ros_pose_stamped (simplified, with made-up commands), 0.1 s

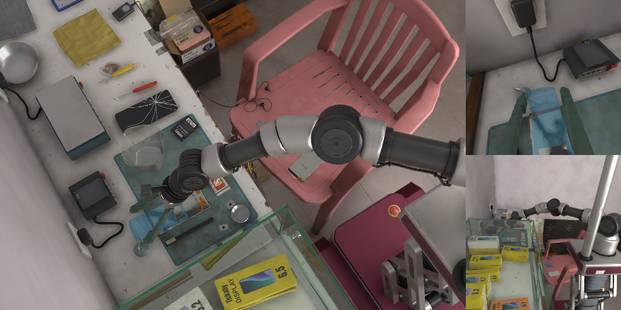R 497 710 943, 5 63 -77, 100 -9 -2, 73. Camera 45 680 2442, 31 -16 -94, -52 -85 -2
pose: {position: {x: 0.4966, y: 0.7102, z: 0.9433}, orientation: {x: -0.698, y: -0.632, z: -0.244, w: 0.232}}
gripper: {position: 0.0729}

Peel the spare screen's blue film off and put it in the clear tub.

pose: {position: {x: 0.4948, y: 0.7100, z: 0.9412}, orientation: {x: -0.686, y: -0.641, z: -0.250, w: 0.237}}
